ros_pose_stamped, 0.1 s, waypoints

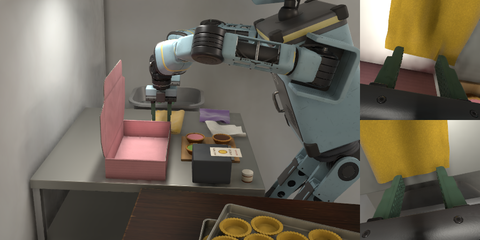R 524 -195 54, 0 0 -100, 100 -2 0, 45. L 532 25 55, -1 -1 -100, -100 2 1, 45. Base. Camera 458 1451 580, 0 -94 -35, -100 -1 3
right_pose: {position: {x: 0.5237, y: -0.1945, z: 0.0536}, orientation: {x: -0.714, y: -0.700, z: 0.000, w: 0.001}}
right_gripper: {position: 0.0448}
left_pose: {position: {x: 0.5323, y: 0.0254, z: 0.0553}, orientation: {x: 0.701, y: -0.713, z: 0.000, w: 0.006}}
left_gripper: {position: 0.0450}
base: {forward: 0.0000, left: 0.0000, turn_left: 0.000}

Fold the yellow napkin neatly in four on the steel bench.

right_pose: {position: {x: 0.5247, y: -0.1942, z: 0.0536}, orientation: {x: -0.705, y: -0.709, z: 0.000, w: 0.001}}
left_pose: {position: {x: 0.5416, y: 0.0257, z: 0.0503}, orientation: {x: 0.701, y: -0.713, z: 0.003, w: 0.007}}
left_gripper: {position: 0.0370}
